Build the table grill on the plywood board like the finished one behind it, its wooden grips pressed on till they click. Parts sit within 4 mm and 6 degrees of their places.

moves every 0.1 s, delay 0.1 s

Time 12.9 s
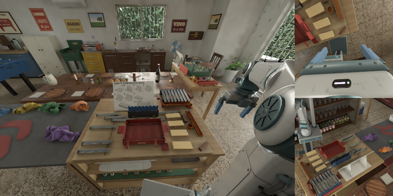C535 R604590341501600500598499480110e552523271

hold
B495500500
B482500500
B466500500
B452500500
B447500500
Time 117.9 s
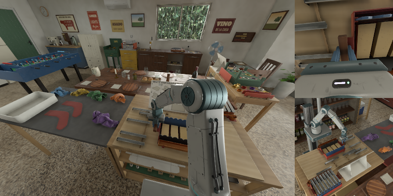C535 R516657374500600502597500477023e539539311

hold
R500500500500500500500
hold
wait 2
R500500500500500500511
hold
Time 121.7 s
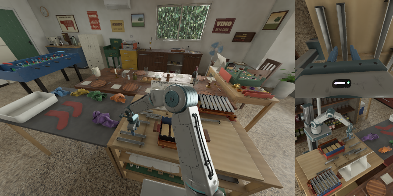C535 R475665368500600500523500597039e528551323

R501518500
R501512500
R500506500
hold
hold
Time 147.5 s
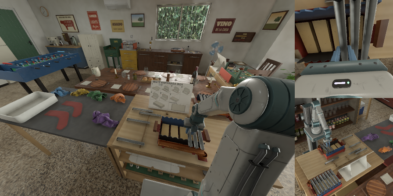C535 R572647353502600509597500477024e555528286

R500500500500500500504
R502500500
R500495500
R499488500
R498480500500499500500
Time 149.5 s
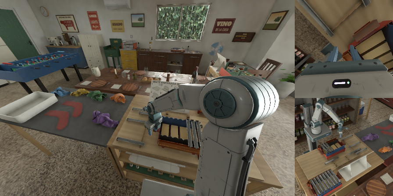C535 R506644353497600503570500572040e541529293

R446512499499474499500
R447513499499475499500
R453514499500479500500
R460516499500485500500
R475519499500491500500
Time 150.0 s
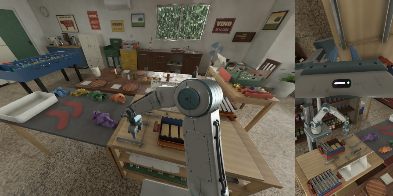C535 R478650353499600500531500595040e532538308

R489520500500495500500
R498513500
R501505500
hold
hold
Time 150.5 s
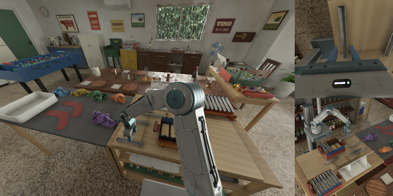C535 R471658353499600500522500598040e527543314

hold
hold
R500512501
R499524501501501499500
R499529501
R499526500
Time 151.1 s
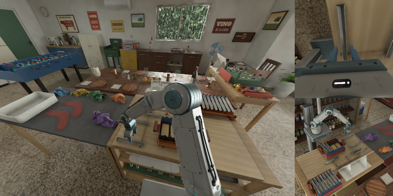C535 R471663353500600500523500597040e525545316

R501520500
R501514500
R500507500
hold
hold
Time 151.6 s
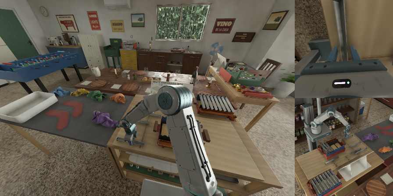C535 R471672353500600501523499597040e522549320

R500499500500500500471
hold
hold
hold
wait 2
R501488500500501500500
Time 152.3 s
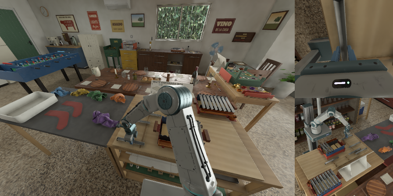C535 R471672353500600501523499597024e521549320

R502475500500503500500
R507460500500508501500
R514451500500514501500
R525450501500520501500
R534455501500524501500
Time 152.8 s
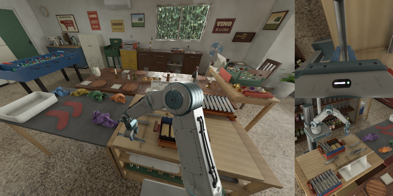C535 R474658353500600501534499594024e527541312

R544466502500527501500
R551475502501527501500
R556484502501527501500
R557489502501527501500
R558492502501527500500
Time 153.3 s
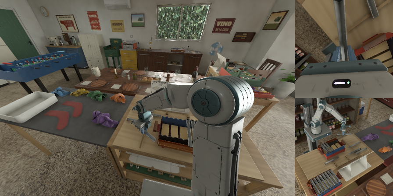C535 R497641354498600503573500569024e538530294

R558493502501526500500
R558494502501526500500
R559494503501527500500
R559494503501527500500
R558494502502527500500
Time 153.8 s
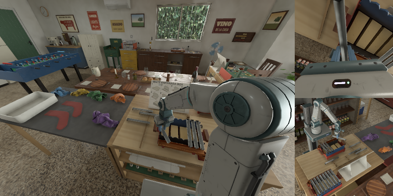C535 R528638354499600505596500527024e544526283

R558496502502526500500
R557498502501524500500
R550503502501518499500
R540509501501512499500
R522515500501507499500
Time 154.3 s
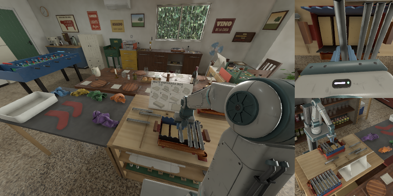C535 R557637355501600508599500484024e548525281

R508517500
R500511500500501500500
R499504500
hold
hold
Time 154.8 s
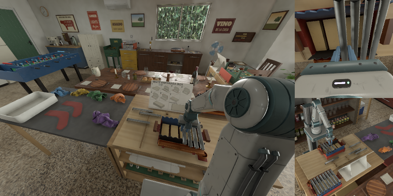C535 R563643355502600508597500477024e551527285

R500502500
R500505501501499500500
R501507500
R501506500
R501505500
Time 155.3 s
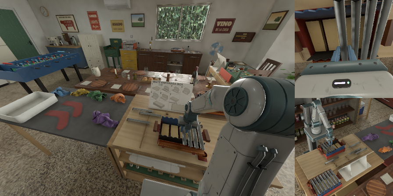C535 R563645355502600509598500478024e551527286

R501503500
R501502499
R501501499
R500501500
hold
